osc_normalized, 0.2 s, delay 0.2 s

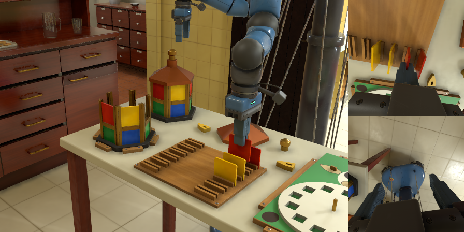R 449 -104 205, 0 0 -100, 0 -100 0, 94. L 79 591 90, 0 1 -100, -38 -92 0, 3. Base. Camera -33 1514 526, 28 -88 -38, -95 -31 1

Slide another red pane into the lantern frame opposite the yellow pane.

[0.000, 0.000, 0.000, 0.000, 0.000, 0.000, -1.00, 0.249, -0.097, 0.100, 0.007, 0.005, 0.134, 1.00, 0.000, 0.000, 0.000]
